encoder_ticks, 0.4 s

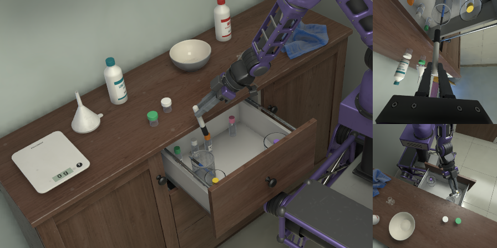R joints 28 26 -26 131 -21 -22 18, 354 -413 311, 44 -56 -70, 71 70 -11, 15. Torso joints 34. Camera 1213 489 1372, -50 -56 -66, -68 73 -11
2362,2342,1752,3542,1814,1796,2257,15,34

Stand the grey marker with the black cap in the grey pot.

2373,2464,1775,3539,1905,1684,2304,9,34
